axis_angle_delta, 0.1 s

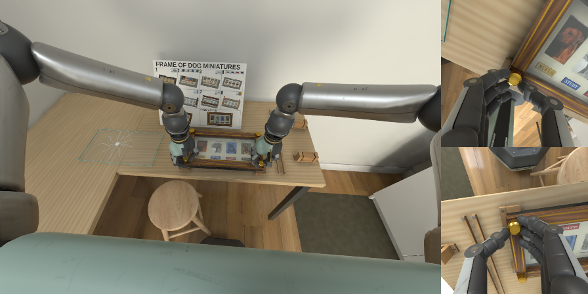R 488 -139 56, 0 4 -100, 5 100 4, 15, tips 0 -16 145, 23 13 146, 0 17 148, -23 12 146. L 468 170 57, -2 3 -100, 41 -91 -3, 12, tips 0 15 145, 23 -16 146, 0 -15 146, -23 -11 146. Base. Head 4 54. Camera 128 5 646, 58 4 -82, 7 -100 0

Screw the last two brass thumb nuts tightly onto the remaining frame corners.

right position: -0.1 -0.3 0.1; rotation: 0.00 0.02 -1.00 27.8; gripper: 0.1; thumb: 0.0 0.3 -0.1; index: 0.0 -0.1 -0.1; middle: 0.0 -0.5 -0.2; ring: 0.0 0.2 0.0
left position: -0.1 0.5 0.0; rotation: 0.00 -0.01 -1.00 27.5; gripper: 0.0; thumb: 0.0 -0.3 -0.1; index: 0.0 0.3 -0.1; middle: 0.0 0.2 -0.1; ring: 0.0 -0.1 0.0
base: 0.0 0.0 0.0
head: -0.1 -0.1
